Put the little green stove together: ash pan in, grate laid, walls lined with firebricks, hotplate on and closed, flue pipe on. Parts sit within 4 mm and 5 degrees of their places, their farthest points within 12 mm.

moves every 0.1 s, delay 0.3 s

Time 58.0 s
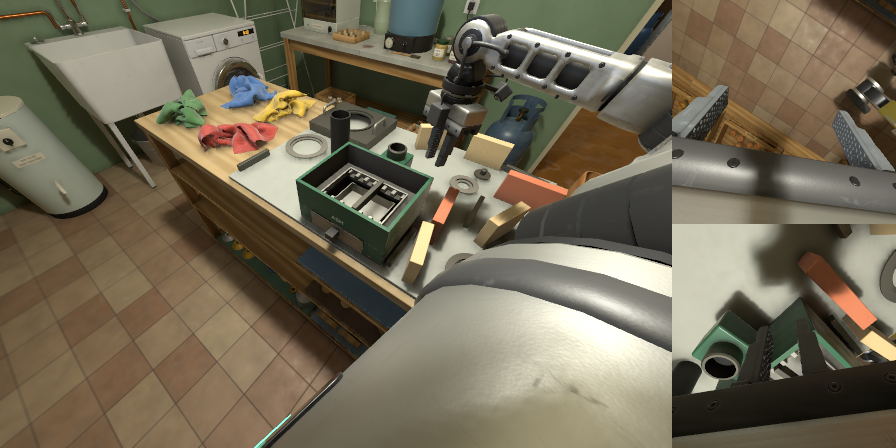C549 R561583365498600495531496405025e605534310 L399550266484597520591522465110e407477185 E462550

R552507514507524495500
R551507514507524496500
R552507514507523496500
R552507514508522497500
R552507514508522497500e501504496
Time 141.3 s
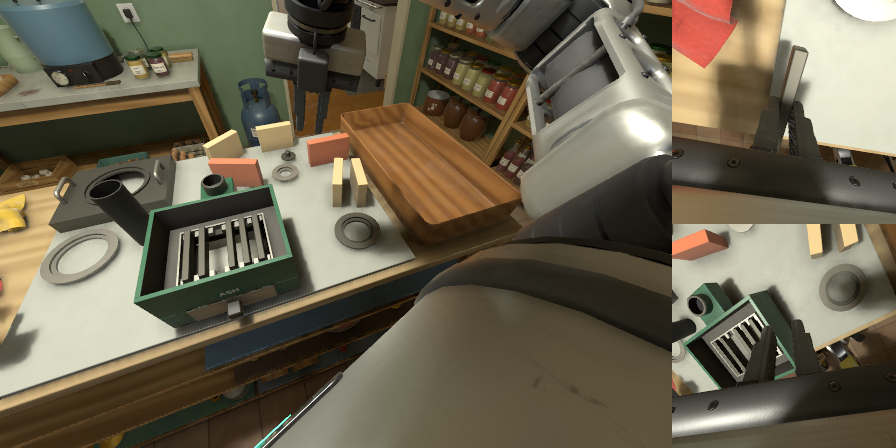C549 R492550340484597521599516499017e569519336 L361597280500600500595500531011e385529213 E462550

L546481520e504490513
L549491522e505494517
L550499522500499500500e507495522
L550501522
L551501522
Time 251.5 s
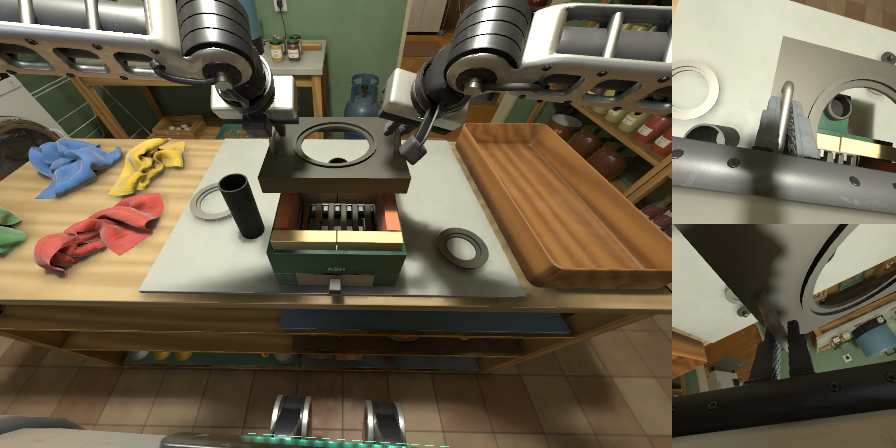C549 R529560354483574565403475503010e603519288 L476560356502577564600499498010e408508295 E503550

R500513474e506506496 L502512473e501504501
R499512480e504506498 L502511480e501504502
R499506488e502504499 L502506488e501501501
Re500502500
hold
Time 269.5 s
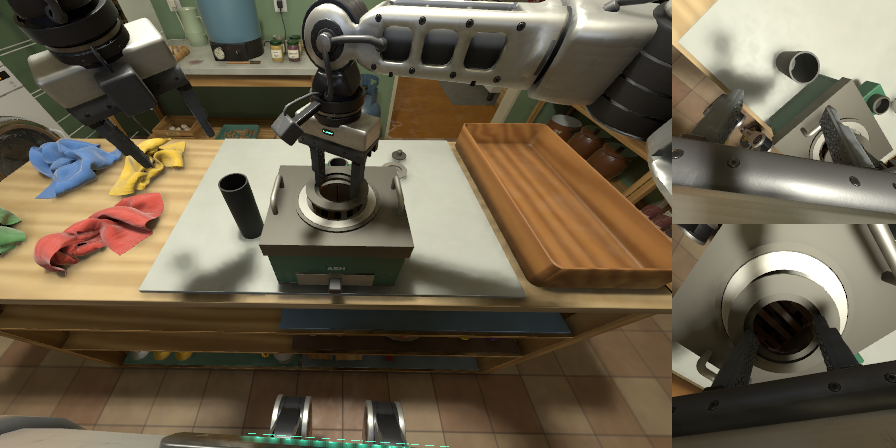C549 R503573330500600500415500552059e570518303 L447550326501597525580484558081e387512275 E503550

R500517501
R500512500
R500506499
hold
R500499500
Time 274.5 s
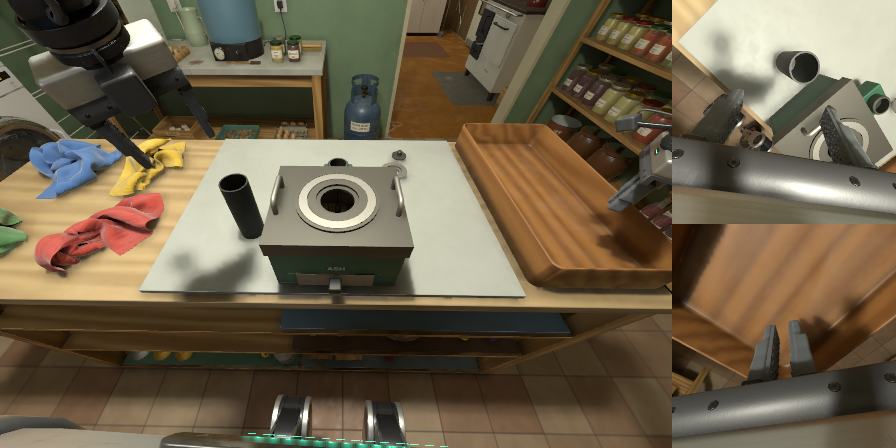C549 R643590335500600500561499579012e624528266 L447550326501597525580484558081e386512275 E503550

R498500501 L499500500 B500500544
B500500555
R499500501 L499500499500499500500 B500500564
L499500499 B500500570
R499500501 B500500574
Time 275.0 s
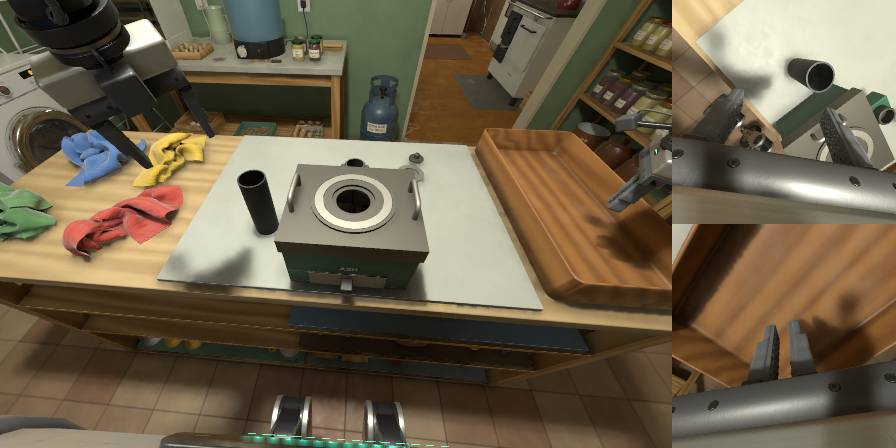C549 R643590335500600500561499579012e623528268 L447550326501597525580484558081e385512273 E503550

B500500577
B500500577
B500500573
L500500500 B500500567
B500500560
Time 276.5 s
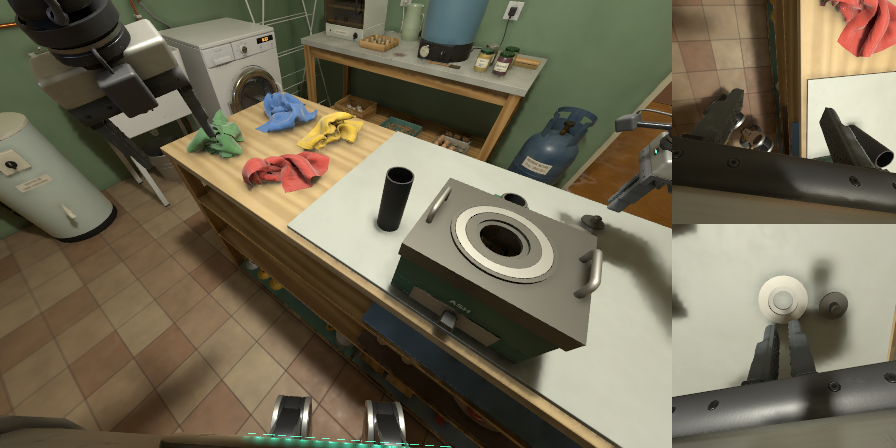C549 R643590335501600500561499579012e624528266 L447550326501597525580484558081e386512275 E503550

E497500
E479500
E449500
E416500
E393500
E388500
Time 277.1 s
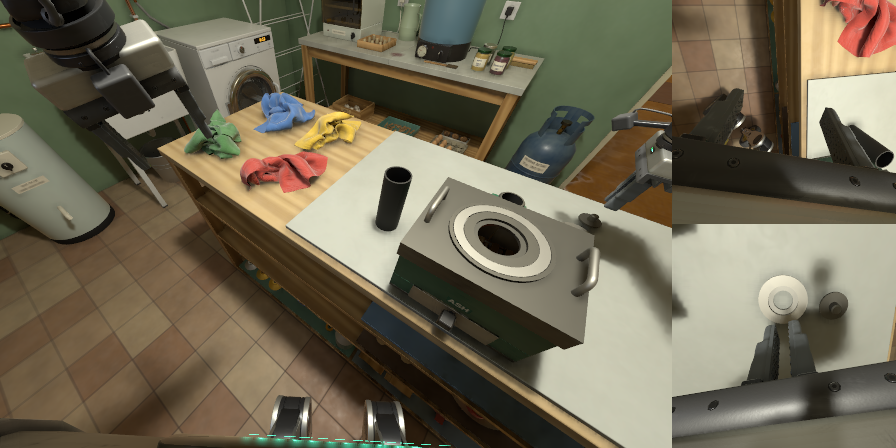C549 R641590338500600500560499580012e623529268 L445550325501597525579484560081e386512273 E502550

E403500
E435500
hold
hold
hold
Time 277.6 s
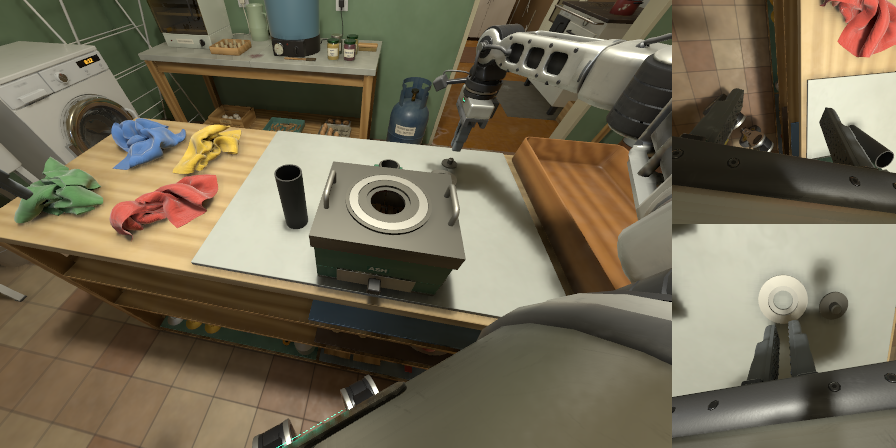C549 R580590388500600501519499598012e594529317 L410550290490597523545484588081e379512217 E476550

hold
hold
hold
R500508500
R501517499
R501526499
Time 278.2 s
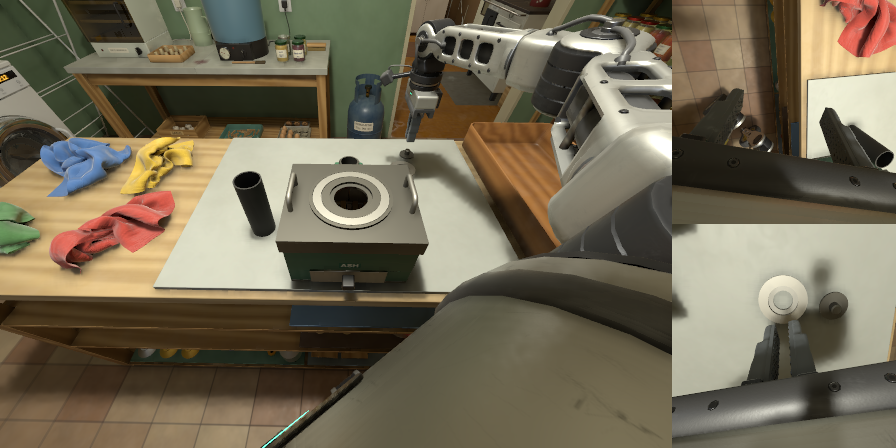C549 R553590399500600501502499600012e578529331 L401550274486597521529484594081e383512197 E466550

R500531500
R500528500
R500520500
R500510500
hold
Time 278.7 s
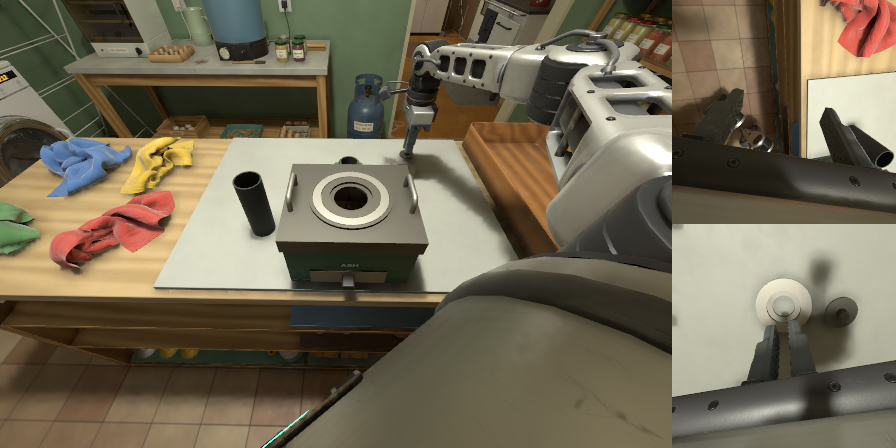C549 R553598399500600500502500600012e577532332 L401550274486597521529484594081e383512197 E466550

hold
hold
R500506501
R499512501
R499516500499500500500
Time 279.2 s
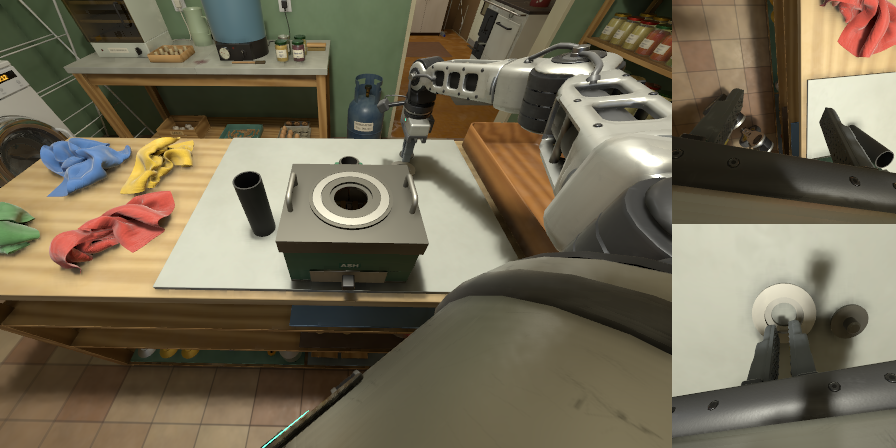C549 R553605398500600500502500600012e577534332 L401550274486597521529484594081e383512197 E466550

R500517500
R500516500
R500513500
R500508500
R500503500500501500518
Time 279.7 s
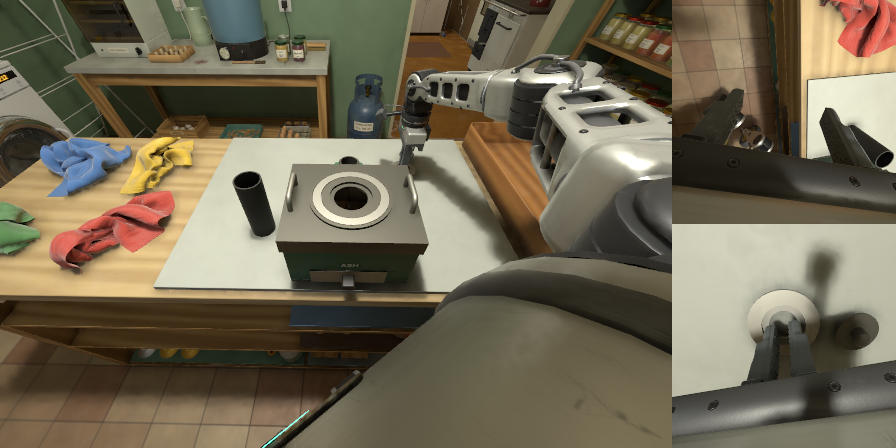C549 R553612399500600500502500600012e574537333 L401550274486597521529484594081e383512197 E466550

hold
R500499500500502500500
R500499500500502500500
hold
R500498500
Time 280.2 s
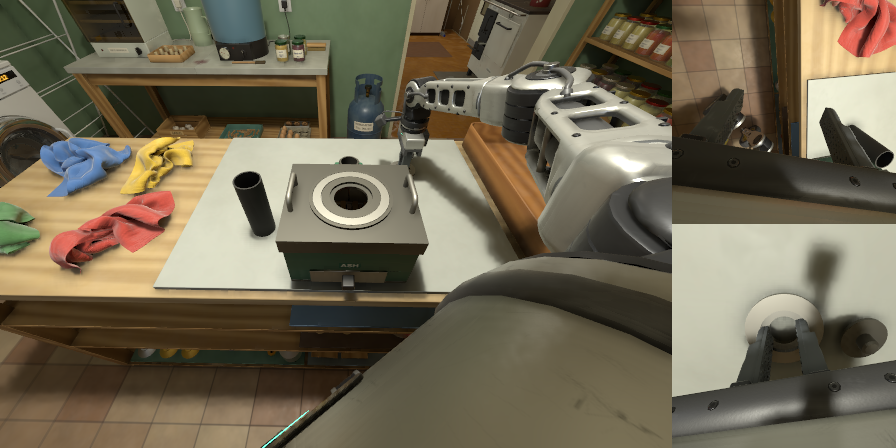C549 R553615399500600500503500600025e573539333 L401550274486597521529484594081e383512197 E466550

R500495500
R500490500
R500488500
R500491500
hold
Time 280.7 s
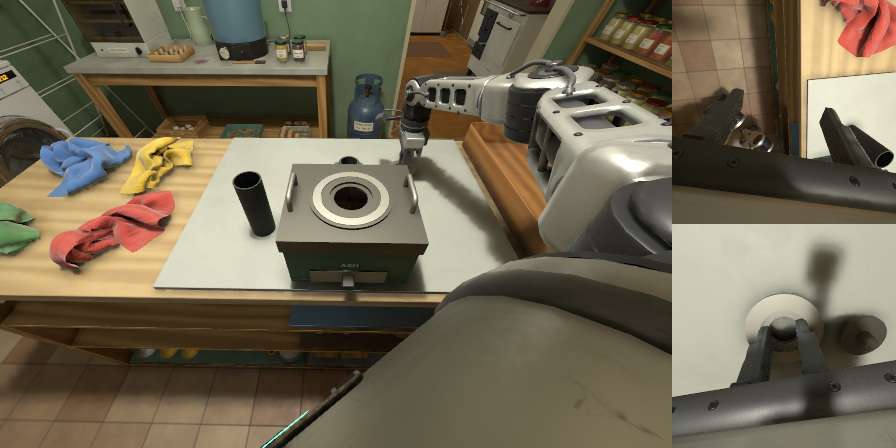C549 R553614399500600500505500600025e573539333 L401550274486597521529484594081e383512196 E466550

hold
hold
R499489500
R499477499
R497462496500498500500
R495453492500495500500
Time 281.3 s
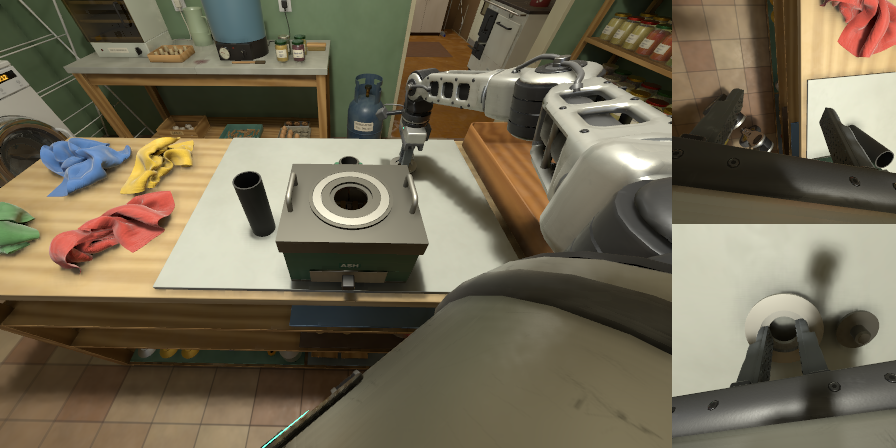C549 R553611399500600500505500600025e574537333 L401550274486597521529484594081e383512197 E466550

R491450485500490500500
R487453479500486500500
R482460473500482500500
R480469469500478500500
R479479467500477500500
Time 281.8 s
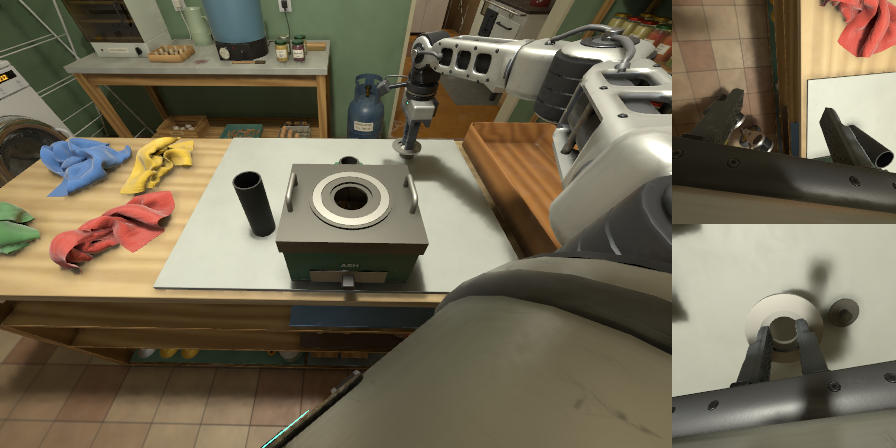C549 R550591395500600500497500600025e581529330 L401550274486597521529484594081e383512197 E466550

R478487467499477500500e508493494
R478492467499477500500
R478493467499477500500
R479494466500478500500
R478494466500478501500
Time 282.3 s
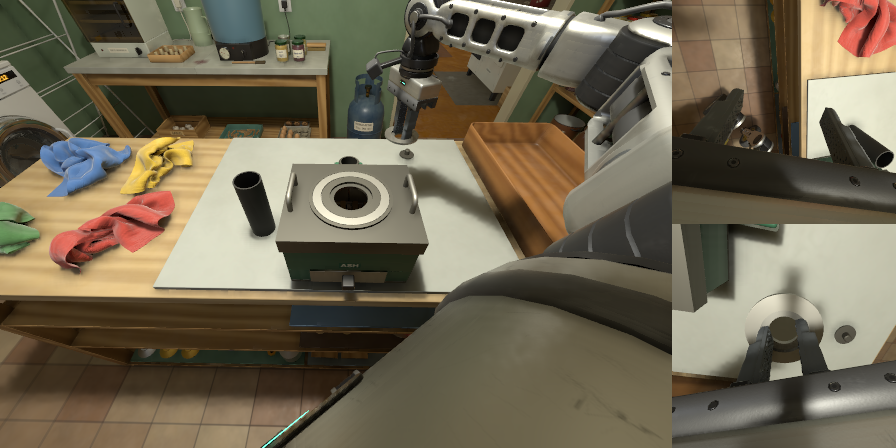C549 R540576379500600500460500591025e588525326 L401550274486597521529484594081e383512197 E466550

R478494467499477501500
R478494468499477500500
R478494467500477500500
R478494467500478500500
R479494467500478500500
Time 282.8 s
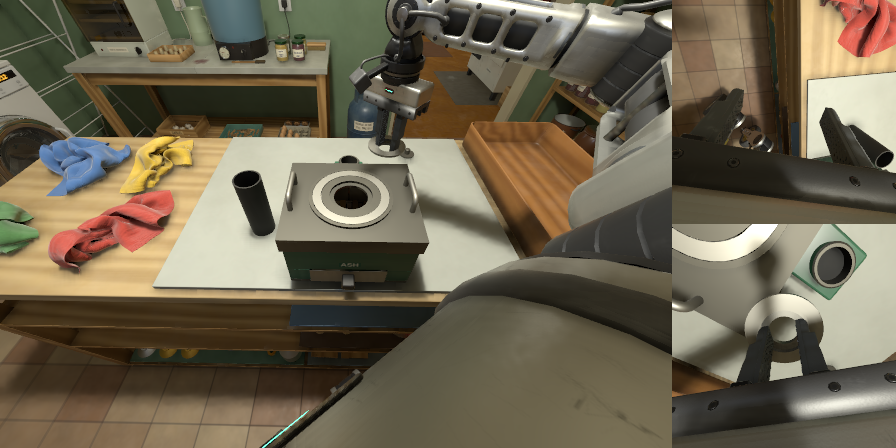C549 R528573361500600500425500567025e590524324 L401549274486597521529484594081e383512197 E466550

R479495467500477500500
R479497467500477500500
R479501468499479500500
R483506474499483500500
R489509483500488500500e493496504
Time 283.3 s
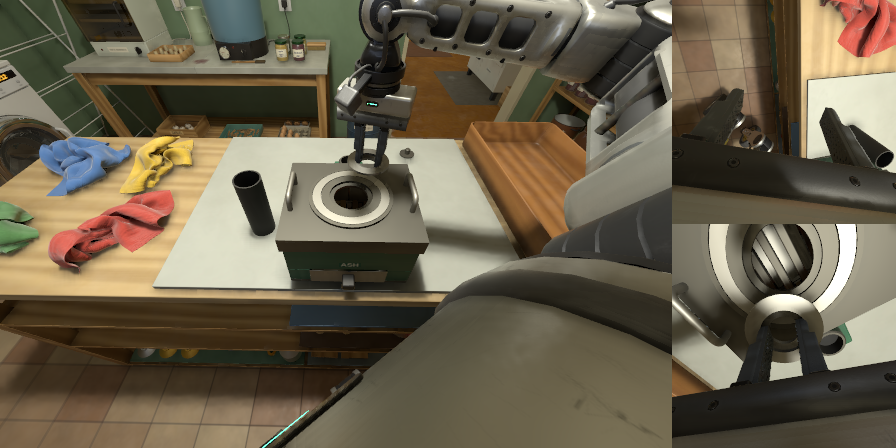C549 R517570343500600501405500530025e587522326 L401549274486597521529484594081e383512197 E466550

R495506492500494500500e496497502
R498501497
hold
hold
R501505501
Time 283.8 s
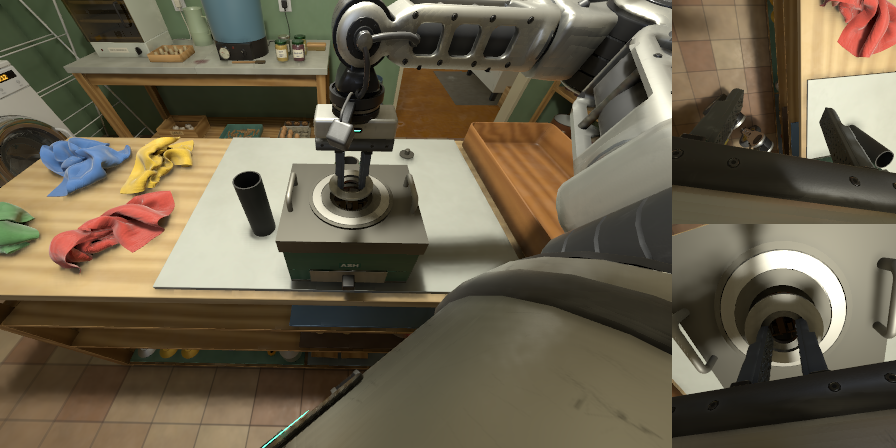C549 R509573332500600501400500503025e581521329 L401550274486597521529484594081e383512197 E466550

R502510501499500500500
R502513500
R501512500
R500510500
R500507500
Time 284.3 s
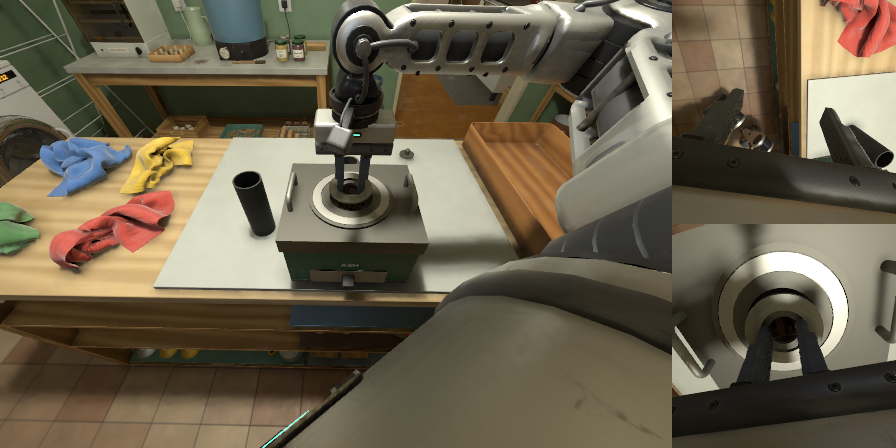C549 R510575332500600500400500503025e582522329 L401550274486597521529484594081e383512197 E466550

R500504500
hold
hold
R500500500500500501490
hold
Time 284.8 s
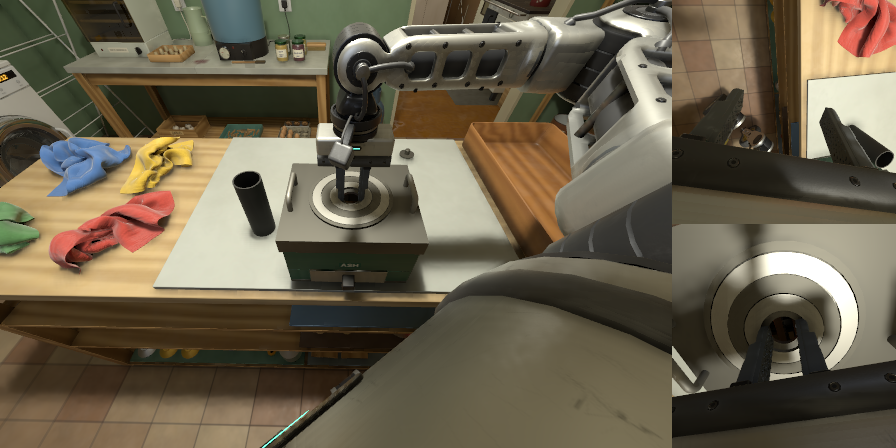C549 R510580332500600500400500503025e582524329 L401550274486597521529484594081e383512197 E466550

hold
hold
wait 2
R500491500
R501483502500501499521
R506482511501502499500
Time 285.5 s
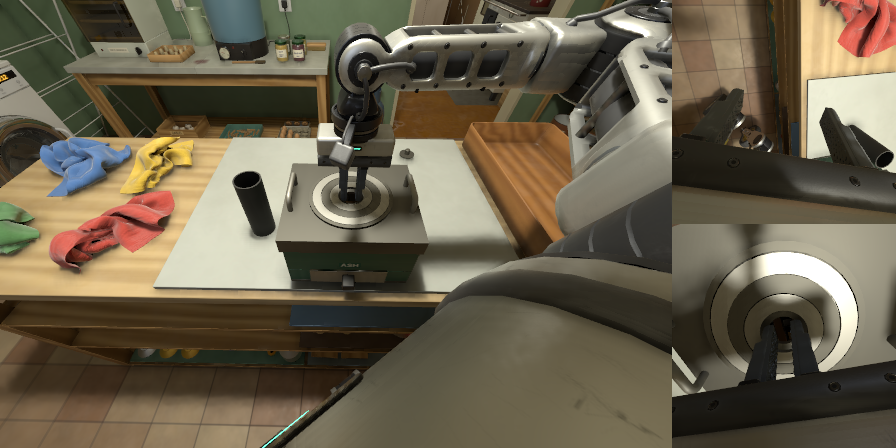C549 R510580332499600500400499503015e582524329 L401550274486597521529484594081e383512197 E466550

R512487522503504498500
R520494534504507497500
R525499543505509497500
R528504547506509497500
R528507548507509497500
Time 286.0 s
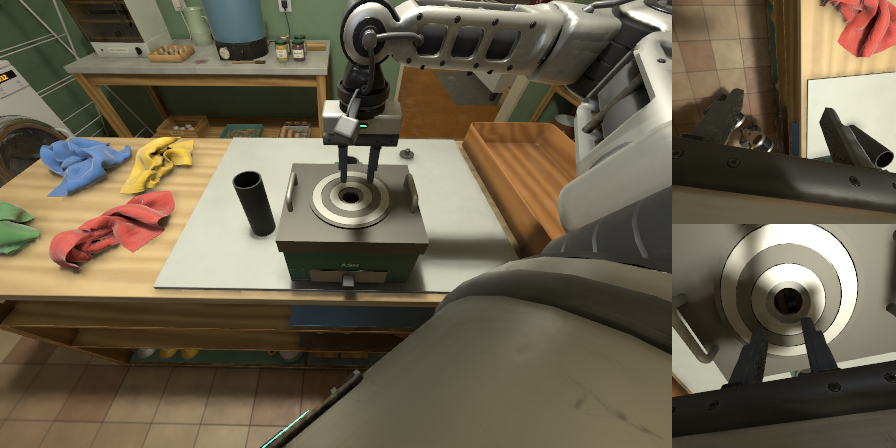C549 R513573338502600502400502507036e583523328 L401550274486597521529484594081e383512197 E466550

R528509547507509497500e506500496
R528509547507509497500
R527508548508509498500
R527508547508509498500
R527508547508509498500
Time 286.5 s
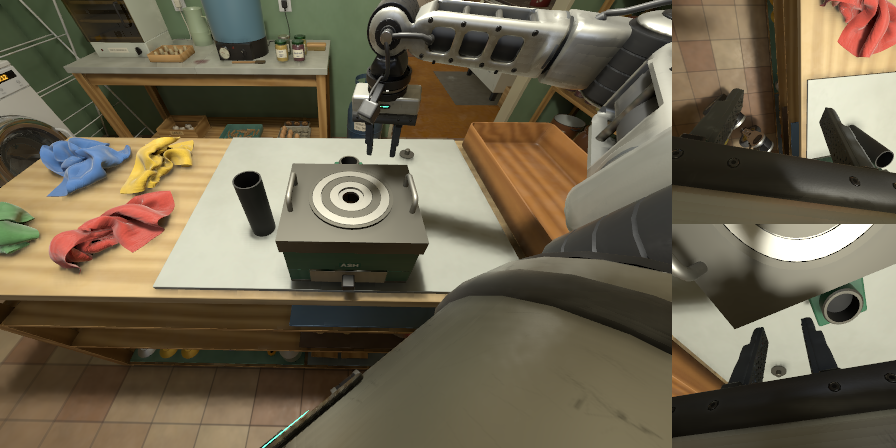C549 R528576363508599512403505525036e588524325 L401550274486597521529484594081e383512197 E466550

R527509547508509498500
R527512547508508498500
R526515546507508498500
R524521544507507499500
R522526541506506500500
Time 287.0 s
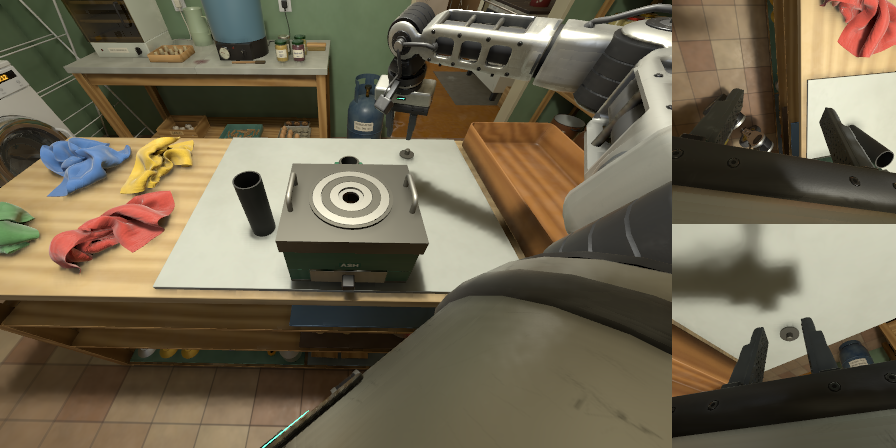C549 R543581389515596523409504541036e588526326 L401550274486597521529484594081e383512197 E466550

R519532535505504499500
R515535528504503499500e481509510
R510531519e484510507
R505522512e488509505
R502513505
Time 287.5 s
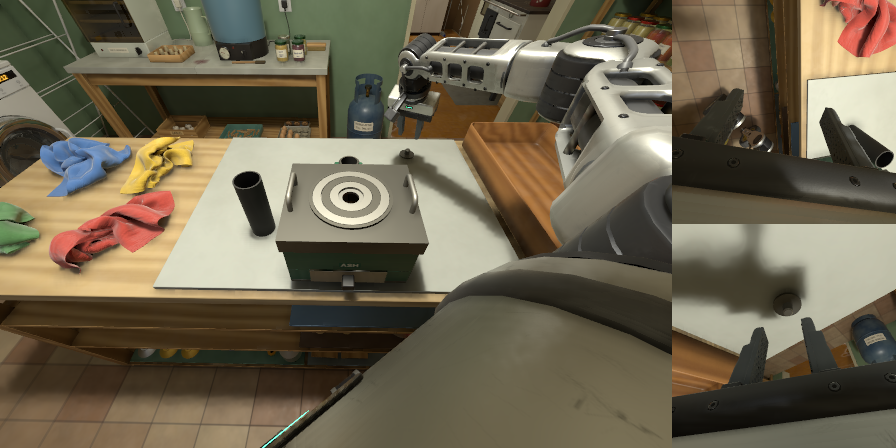C549 R556594410520593530414502551036e580530330 L401550274486597521529484594081e383512197 E466550

R500504502
hold
hold
R500507503501500501500
R501514505
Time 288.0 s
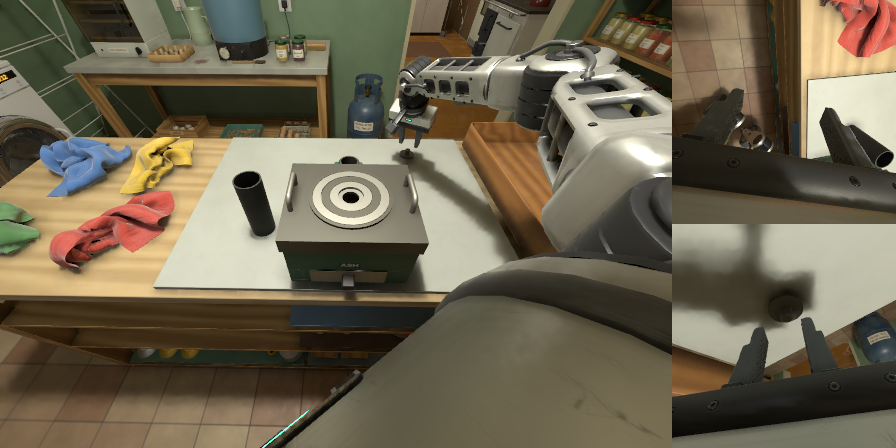C549 R558602414520593531415501552036e575533333 L401550274486597521529484594081e383512197 E466550

R502519506
R503519507
R503517506
R503512504
R501506502
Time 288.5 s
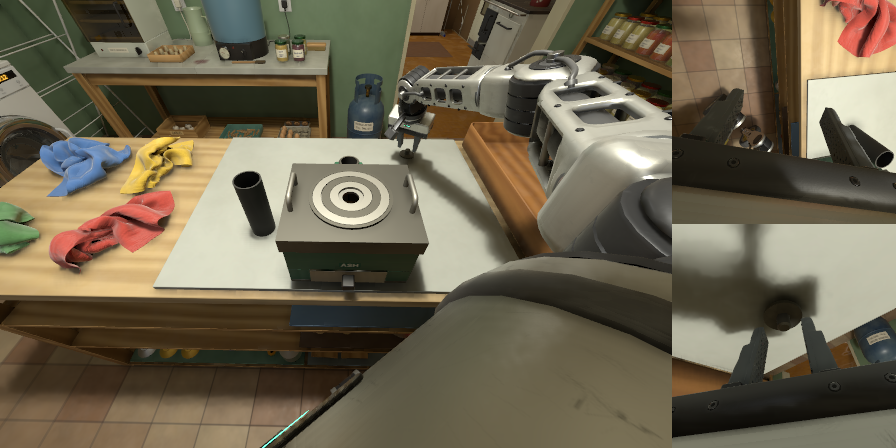C549 R559608416519593532415500552036e573536333 L401550274486597521529484594081e383512197 E466550

R500502501
hold
R500500500501500500464
hold
R501500500500500500500
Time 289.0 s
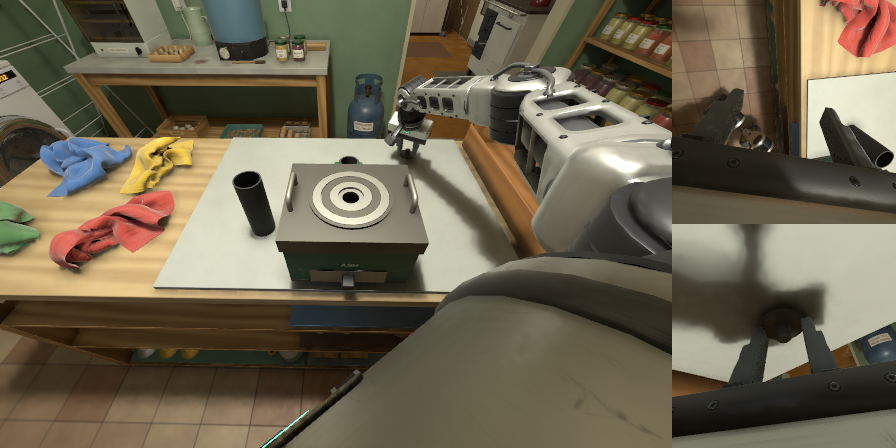C549 R560612418519593532415500552036e569540334 L401550274486597521529484594081e383512197 E466550

hold
hold
hold
R499489500
R499476500
R498462497499498500500
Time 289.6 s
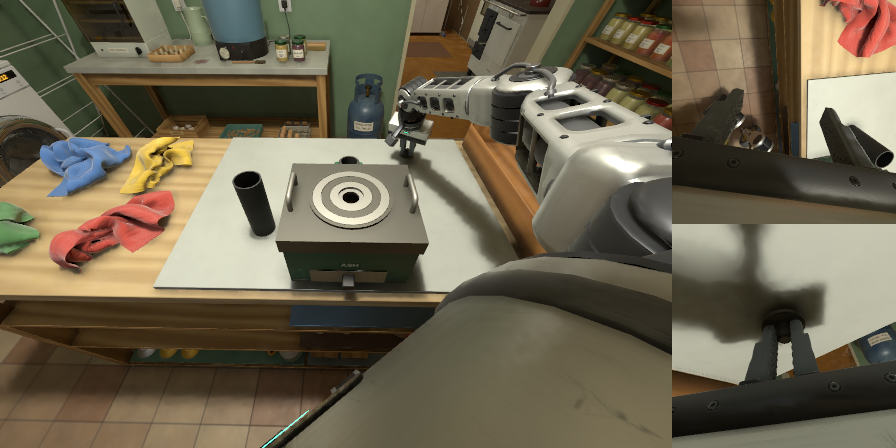C549 R560613418519593533415500552015e569539334 L401550274486597521529484594081e383512197 E466550

R496453492498495500500
R492450484496489500500
R487454477495485500500
R484464472494481499500
R482473469494479499500
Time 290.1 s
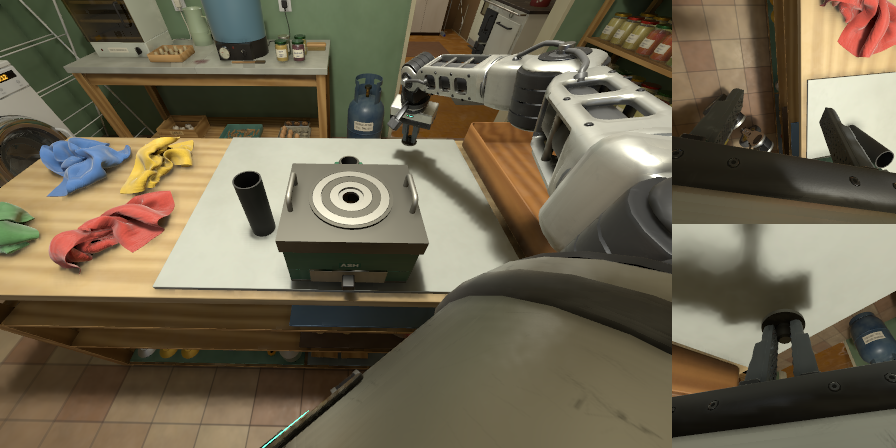C549 R559601417519593532413500550015e574533333 L401550274486597521529484594081e383512197 E466550

R482482468494478500500
R481488468494478500500
R481492468494477501500
R481494468495477501500
R481494468496478501500
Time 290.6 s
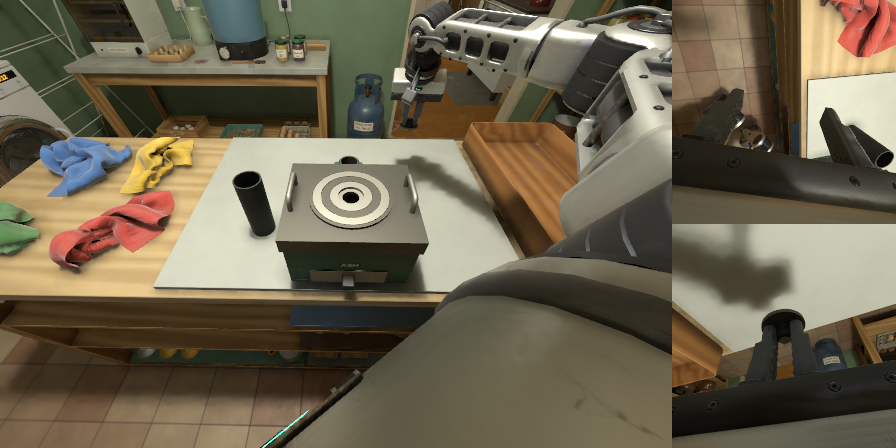C549 R551581403510595528402504520015e586526327 L401550274486597521529484594081e383512197 E466550

R481494467496478501500
R481494467497477502500
R482494468497477502500
R482493469498477502500
R481494468498478503500e507497493
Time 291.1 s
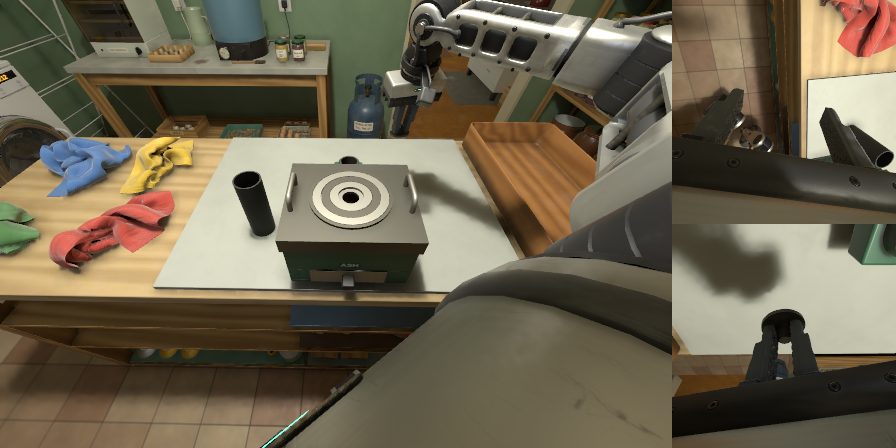C549 R540576385497598521403503474015e593526322 L401550274486597521529484594081e383512197 E466550

R481493468499478503500
R482493468500478503500
R482494468500478503500
R482494468500477504500
R481493468501477504500
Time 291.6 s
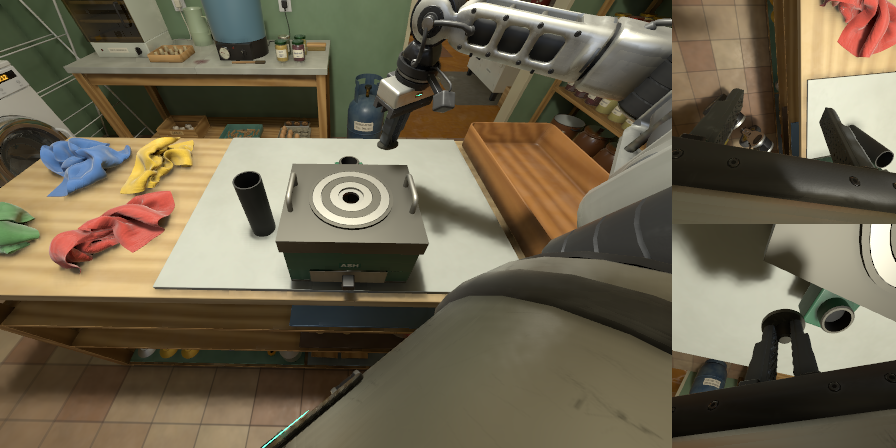C549 R530573367485598515422498437015e597526319 L401550274486597521529484594081e383512197 E466550

R481493468502478504500
R482494468502478505500
R482495468503478505500
R482497469503479505500
R482499470503479505500
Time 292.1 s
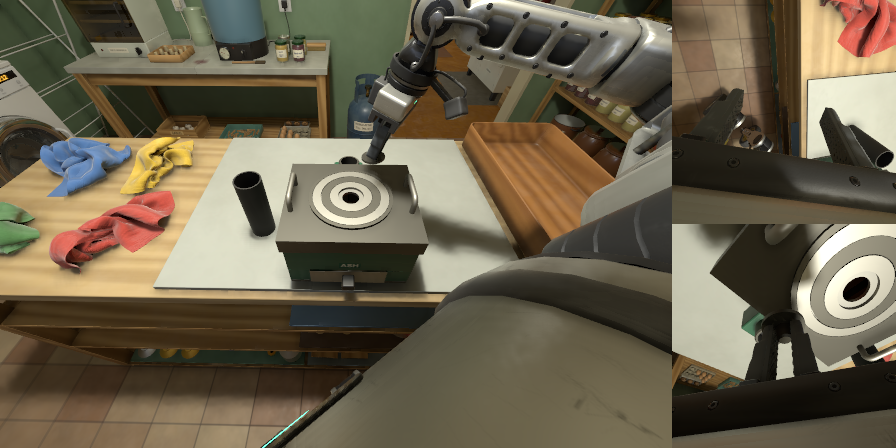C549 R520569350474596508455496411015e600527317 L401550274486597521529484594081e383512197 E466550

R485504475503483505500
R489508482502488504500
R495506490501494502500
hold
R500500500
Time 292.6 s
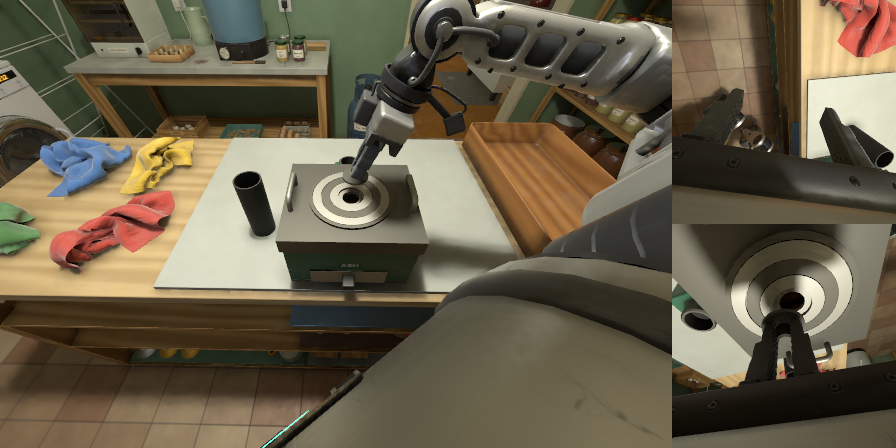C549 R511569334464593502492499400015e600527316 L401550274486597521529484594081e383512197 E466550

R500500501500500500500
hold
R500501500
R501505500
R501510501
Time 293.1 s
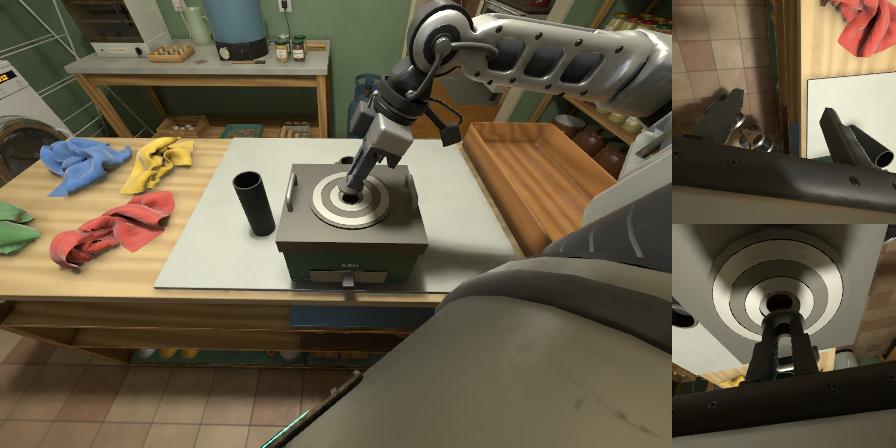C549 R510570332462592501497500400015e601528316 L401550274486597521529484594081e383512197 E466550

R501513501
R500513501
R500511500
R500508500
hold
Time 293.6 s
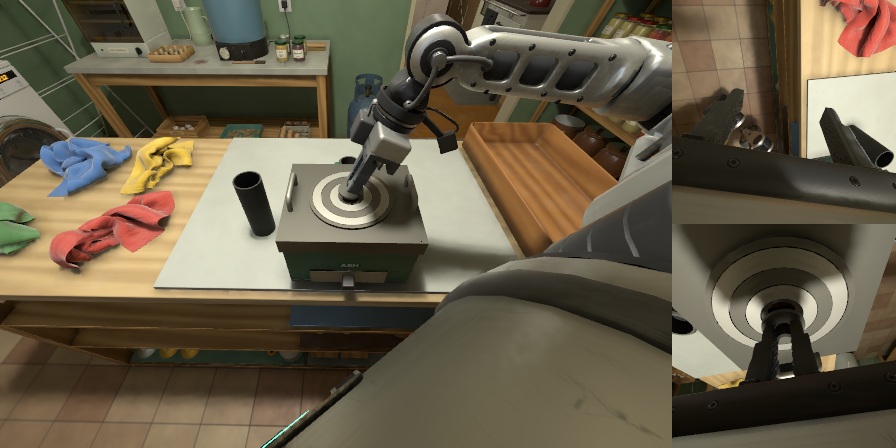C549 R510574332462593501498500400015e601528315 L401550274486597521529484594081e383512197 E466550

hold
hold
R500500500500500500515
hold
hold
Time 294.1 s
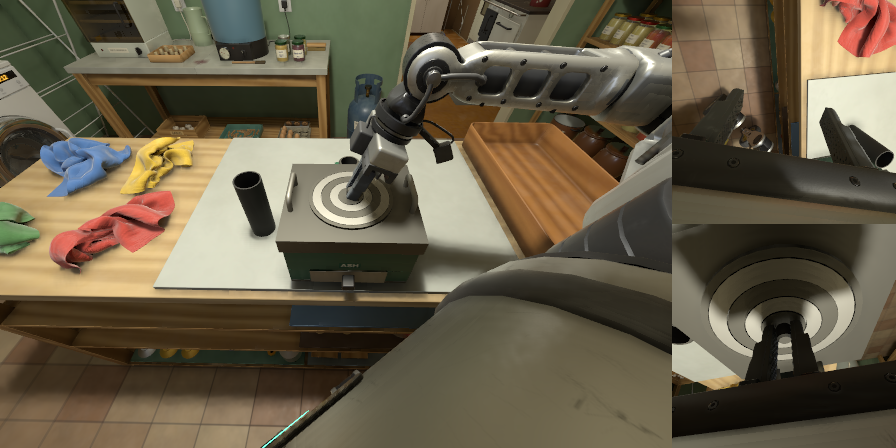C549 R510578332462592501498500400015e601529315 L401550274486597521529484594081e383512197 E466550

hold
R502496500
R505488500
R504482500500500499500
R499481501500500498500
R487483504500500496540e480489517
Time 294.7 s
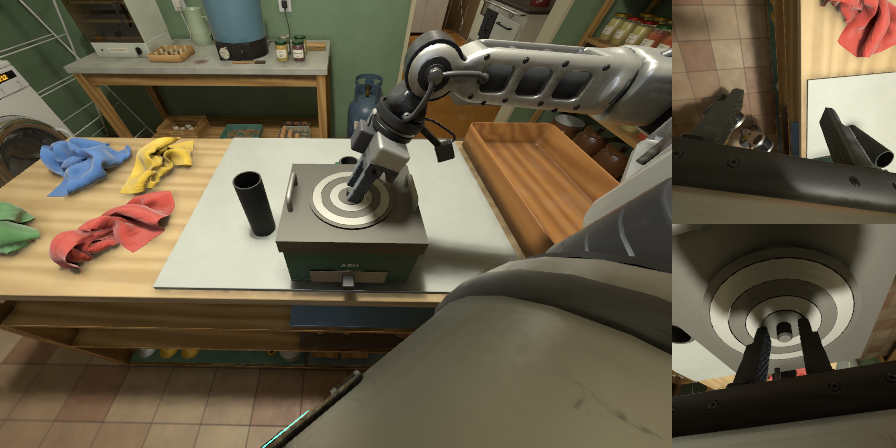C549 R510577332462592501497500400030e601529315 L401550274486597521529484594081e383512197 E466550

R472487507500500493540e465483530
R461491509500500491539
R455495509500500490500
R452496510500500491500
R452497510500500491500
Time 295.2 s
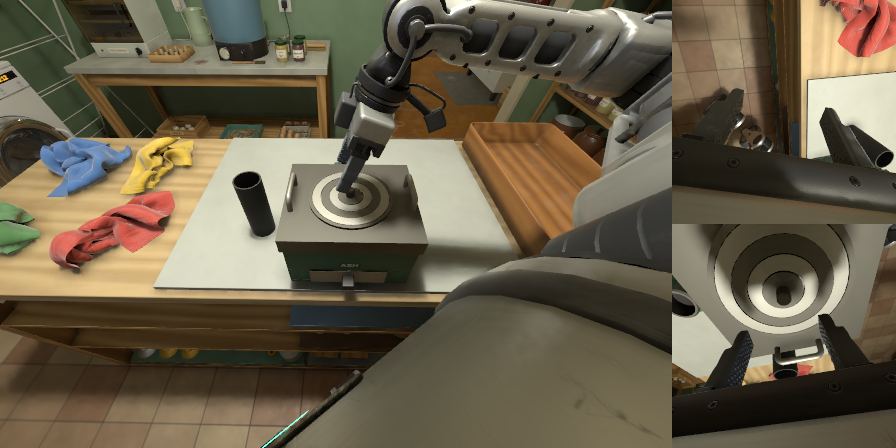C549 R503568334469595501497500400080e594525321 L401550274486597521529484594081e383512197 E466550

R452499509500500491500
R452500509501500490500
R453502509501500491500
R455504509500499491500e439494497
R464508508500499493500e449497494
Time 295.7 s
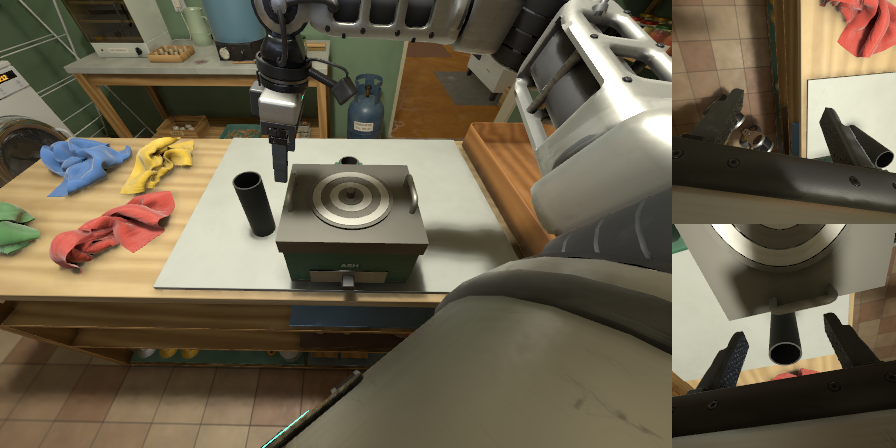C549 R480566339485599500497500400080e561517336 L401550274486597521529484594081e383512197 E466550

R476510505501500496500
R488509503500500498500
R495504502
hold
hold
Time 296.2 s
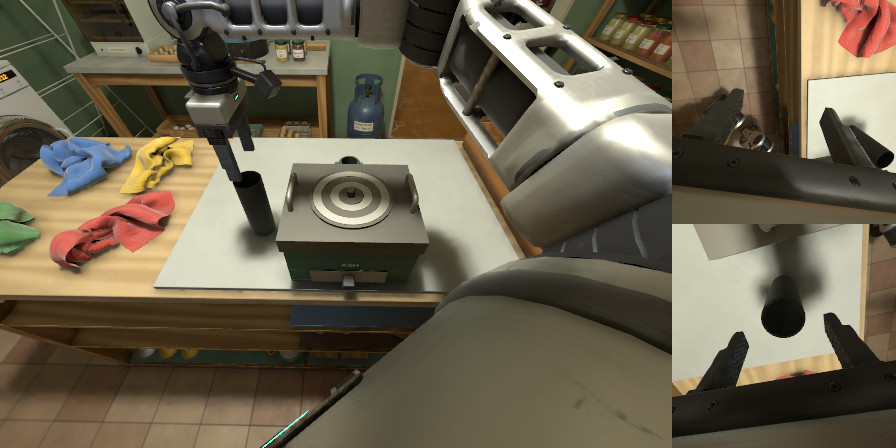C549 R459570343500600500498500400080e532515335 L401550274486597521529484594081e383512197 E466550

hold
R501508500
R501516499501501501500
R501523500
R501525501500500500500
R500525500
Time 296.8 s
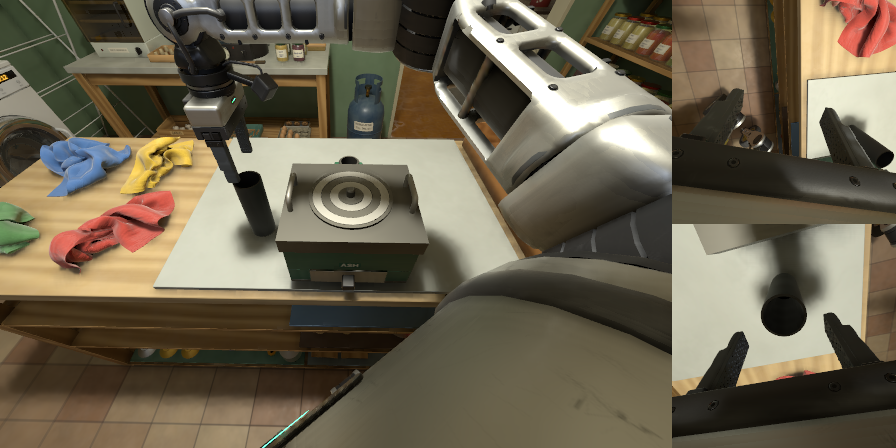C549 R459571344500600500498500400080e530516335 L401550274486597521529484594081e383512197 E466550

R500523500
R500519500
R500514500
R500507500
R500502500
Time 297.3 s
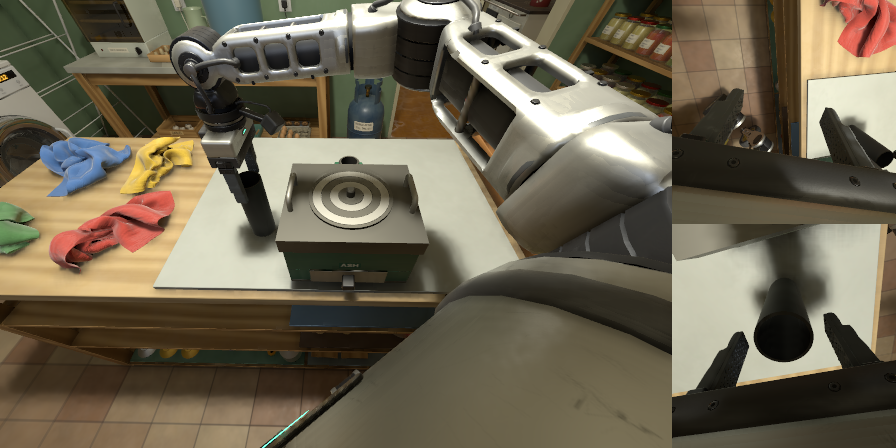C549 R459584343500600500498500400080e530522336 L401550274486597521529484594081e383512197 E466550

hold
R500500500500500500460
R500500500500500500460
R500500500500500500460
R500500500500500500460
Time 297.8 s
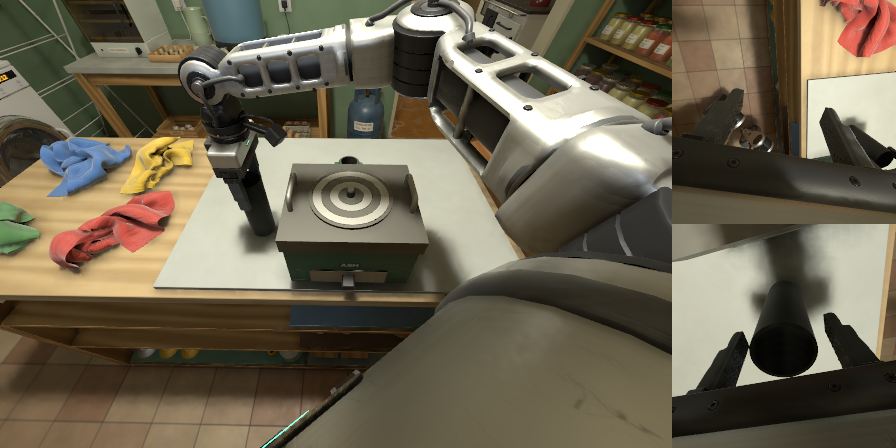C549 R459588343500600501498501400080e530524336 L401550274486597521529484594081e383512197 E466550

R500500500500500500490
R500500500500500500490
R500500500500500500490
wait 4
R500489500
R500477500
R500462500
R502453500500501500500
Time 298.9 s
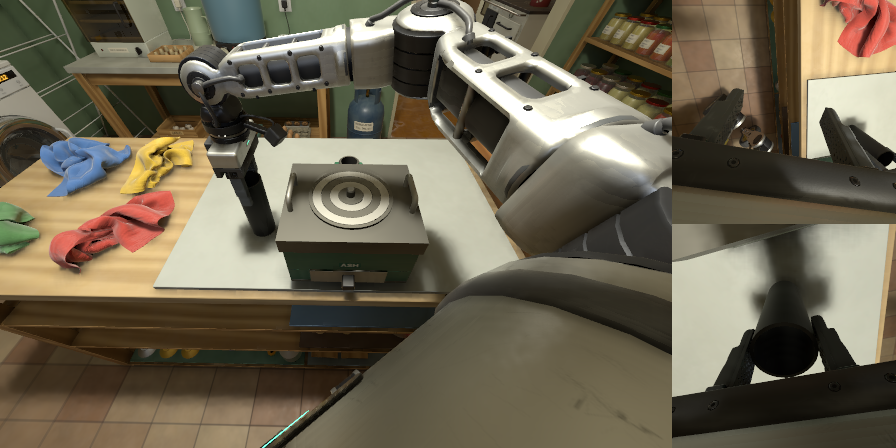C549 R459588343500600500498500400056e530524336 L401550274486597521529484594081e383512197 E466550

R504446502
R506445503500502500500
R509446504500503500500
R513448506500504500500
R521451509500506500500e514477495
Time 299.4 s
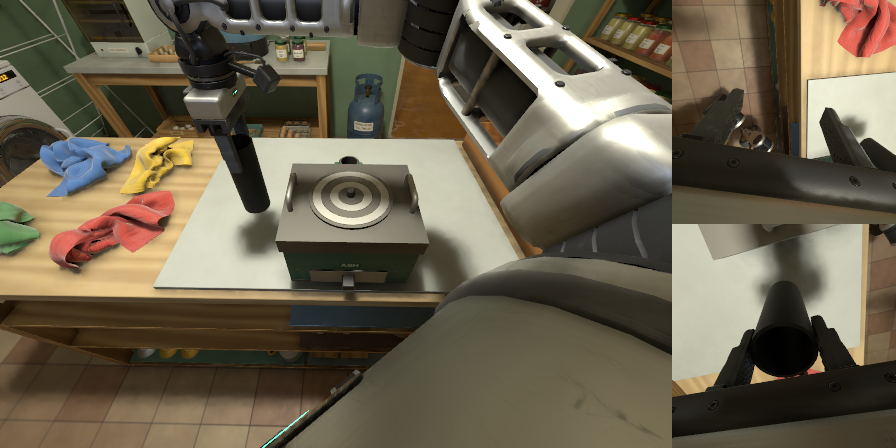C549 R460565344500600500496500400056e532515335 L401550274486597521529484594081e383512197 E466550

R527456512500508500500e519480496
R536468517500510500500e526488499
R543481520500512500500e534495501
R548494522500514500500e538501502
R549502522500514500500e540506501
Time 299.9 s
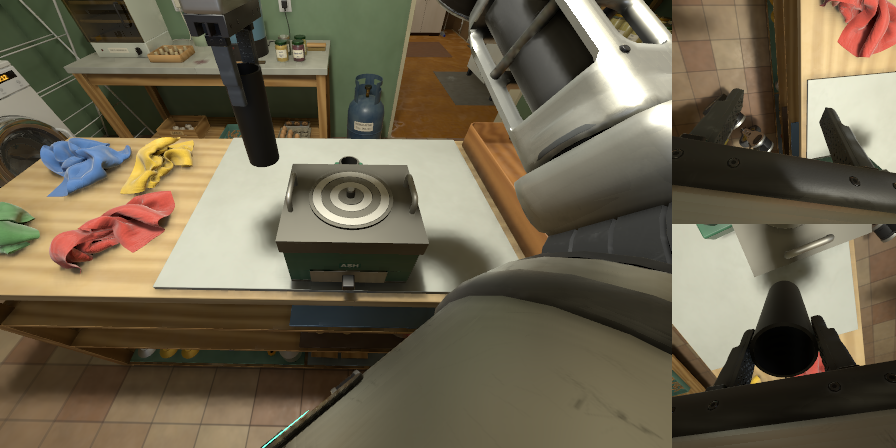C549 R471539349500600500485500401056e538503332 L401550274486597521529484594081e383512197 E466550

R548508522500514500500e539509500
R547512522500514500500e538511498
R544518521500513500500
R538522518500511500500
R525523511500507499500
